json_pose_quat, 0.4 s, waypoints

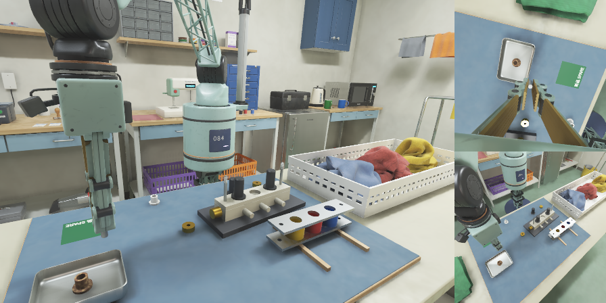R 786 -583 105, 1 -1 -100, -100 -9 -1, 11. Base. Camera 1240 -587 354, -83 47 -29, 49 87 3
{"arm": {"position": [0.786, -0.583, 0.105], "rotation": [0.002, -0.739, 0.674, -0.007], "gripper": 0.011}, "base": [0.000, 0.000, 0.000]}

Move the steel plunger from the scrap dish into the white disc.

{"arm": {"position": [0.659, -0.489, 0.109], "rotation": [0.002, -0.739, 0.674, 0.001], "gripper": 0.008}}
